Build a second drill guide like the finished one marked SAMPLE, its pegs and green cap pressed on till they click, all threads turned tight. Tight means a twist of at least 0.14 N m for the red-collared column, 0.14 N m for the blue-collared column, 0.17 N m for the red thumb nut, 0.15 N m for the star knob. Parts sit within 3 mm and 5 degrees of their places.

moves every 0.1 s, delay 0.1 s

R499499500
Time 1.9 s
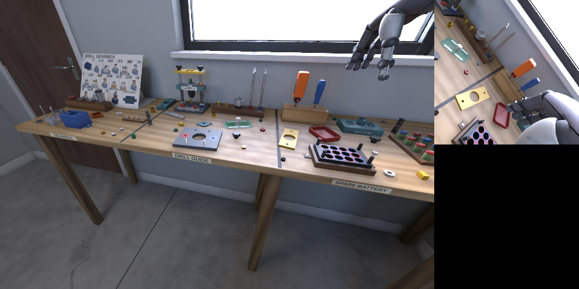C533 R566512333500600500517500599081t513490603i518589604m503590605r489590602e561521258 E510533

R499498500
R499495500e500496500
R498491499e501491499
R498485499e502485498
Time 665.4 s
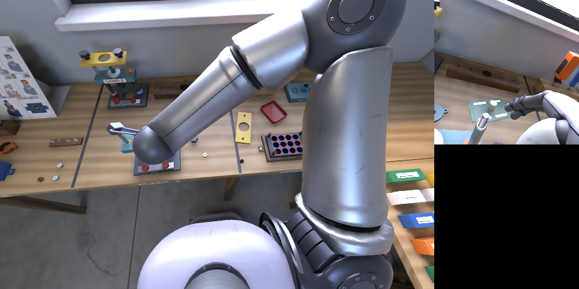C563 R461605316461591518541500591081t513490603i520587605m505589605r492534556e529524297 E494563

R522507511499508498500t500511503i500495502m500495501r500500498
R536513518497515496500t500505501i500497500m500496500r500501500
R546517523496520494500t500503500m500499500r500501500
R552519526495526492500t500504500i500498500m500499500r500500499
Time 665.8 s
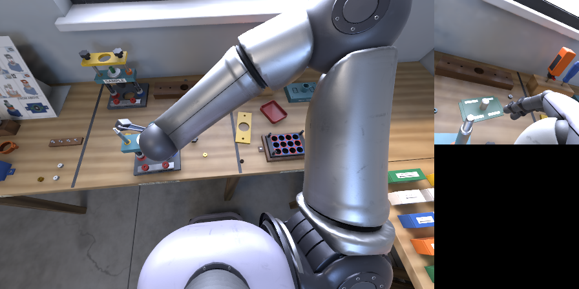C563 R466607319464591519548500588075t513497605i520584606m505586605r492534555e531524298 E494563

R553519526494529492500r500500498
R552518526493532492500t500497500i501504499m500498500r500499501
R551518526491533492500i500501499m500498500
R551518526490534492500i501504498
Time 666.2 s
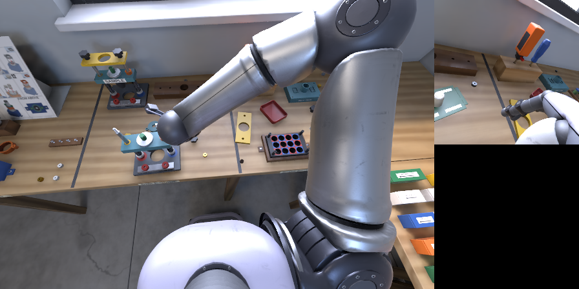C563 R483613327478595522572501570070t513499605i519580607m505585605r492534554e536527300 E494563

R551518526490534493500i500500499
R551519526489534494500i500505498
R551519526489533496500i500505498
R552521527489532497500
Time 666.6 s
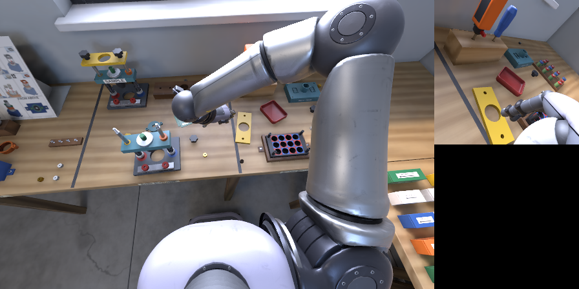C563 R500619336493598516592501539074t513495605i519579607m505584605r492533556e539532303 E494563

R553523527490531498500
R551526526491528498500
R547529523492524499500i500500499
R535531517494517499500i501503499
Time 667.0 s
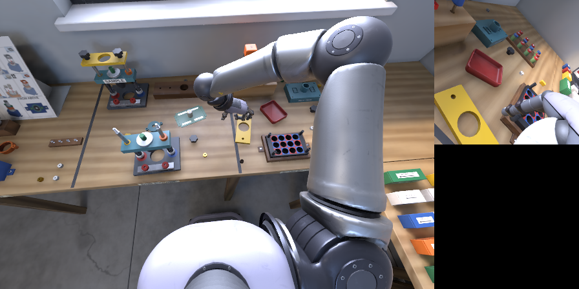C563 R517626344499600506600501505075t513495605i519580607m505584605r492533556e545540307 E494563

R522531510496511500500
R511522505
R503512501500503500500i500505498
R500504500
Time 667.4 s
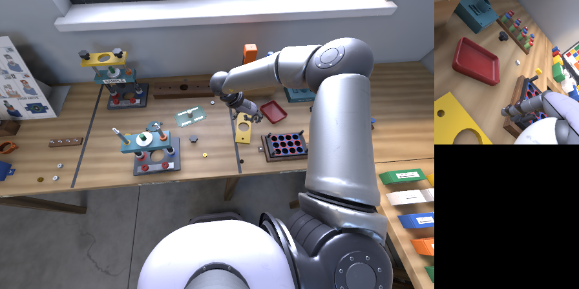C563 R526636348500600500599500489074t513495605i520579607m505584605r492533556e547548310 E494563

hold
hold
Ri500500499
R499500499i500504499
R499507499
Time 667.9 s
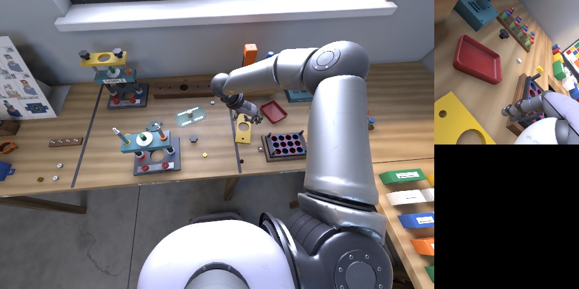C563 R526637349500600500599500488074t513495605i519579607m505584605r492533556e547549310 E494563

R499516500i501505498
R499525500500501500500i500500499
R499529501i500500499
R499527500500501500500i500500499
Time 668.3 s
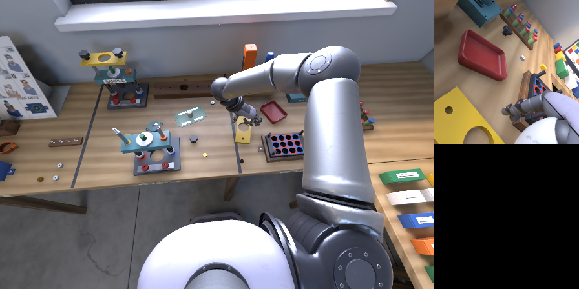C563 R526642349500600500599500487074t513495605i519580607m505584605r492533556e546552311 E494563

R499521500i501505498
R499513499
hold
hold
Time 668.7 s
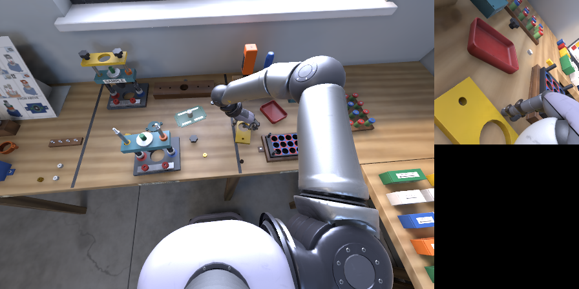C563 R526649349500600500599500487074t513495605i520580607m505584605r492533556e544557312 E494563

hold
Ri500500499
Ri500503499
hold
Ri500505498
hold
R500499499
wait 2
Rt500504500i500503498m500495500
hold
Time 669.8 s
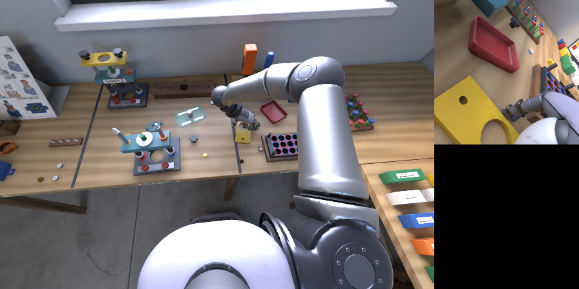C563 R526649349500600500599500487074t513495605i519580607m505584605r492533556e544557312 E494563

Ri500503498m500495500
Rt500503499i501503498m500495500
Ri501503498m500495500
Rt500503500i501505499m500495500
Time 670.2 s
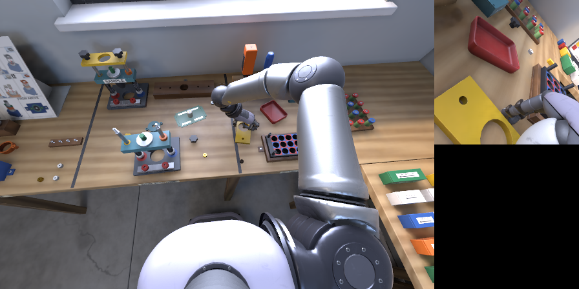C563 R526649349500600500599500487067t513499605i519579607m505578605r492533556e544557312 E494563

Rt500505500i500508498m500495500
Rt500506500m500495500
Rm500498500
Rt500507500i500498500m500496499r500500499
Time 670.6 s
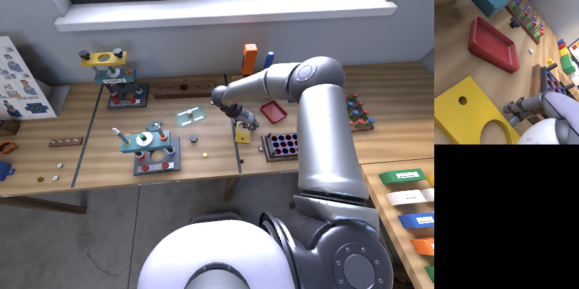C563 R526649349500600500599500487064t513503604i520586605m505573605r492533556e544557312 E494563

Rt500515500i500493502m500492499r500500497
Rt500522499i500489503m500488498
R499492499t500520499
R498479499500498500500t500520498i499493501m500485498r500500498
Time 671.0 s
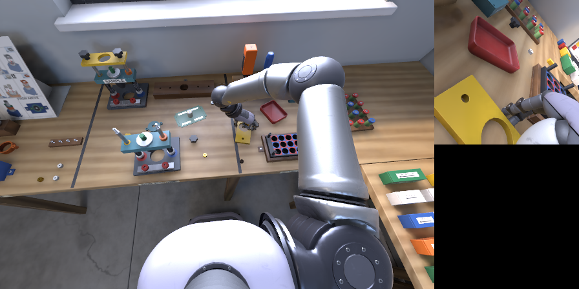C563 R526649349500600500599500487056t514507605i520579607m505575605r492533553e544557312 E494563

R492464497500494500500m500483497r500500498
R482452493500488500500r500500498
R471447487500481500500i500497500r500500498
R461448483500476500500
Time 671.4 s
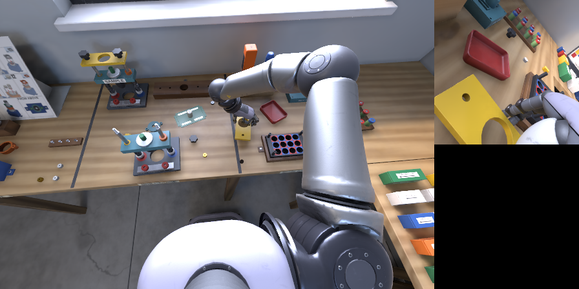C563 R523639348500600500600500494055t514508605i519576607m505574605r492533551e545551311 E494563

R453451481500472500500t499519497r500500498
R450456480500470499500
R448459479500468499500
R448462479500466500500r500501498
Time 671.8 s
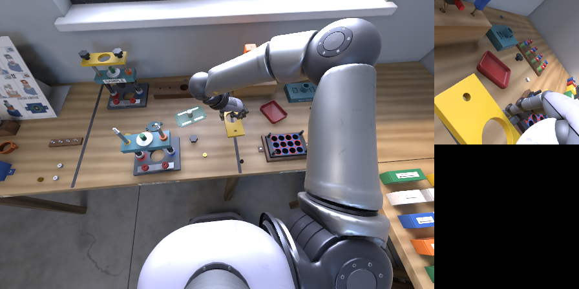C563 R511625343500600500598500520055t514508605i519576607m505574605r492533549e542540307 E494563

R448464479500465500500
R448465479500465500500
R448466479500464500500
R449466480500464500500t498519498r500501500
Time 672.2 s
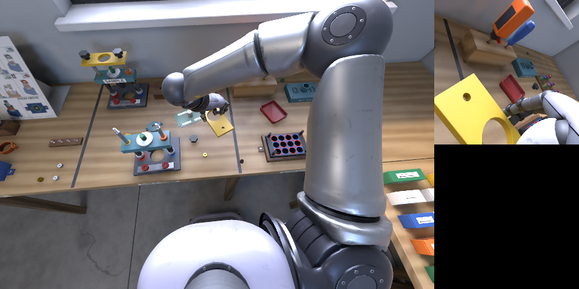C563 R493612336500600500581500559055t514508605i519576607m505575605r492534547e537532303 E494563

R449466480500464500500
R449466480500465500500
R448466479500465500500
R448466479500465500500
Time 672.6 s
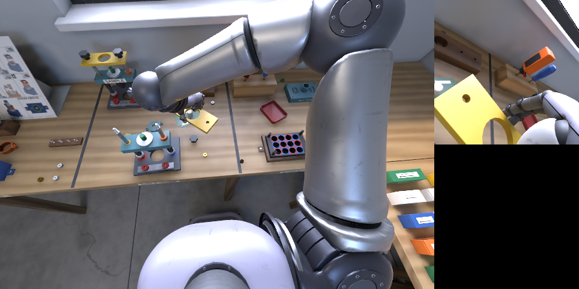C563 R479603331500600500556500583055t512507605i519576607m505574605r492535547e533526299 E494563

R446465478500466500500
R445465478500467501500
R444468477500470501500
R444473478500473501500
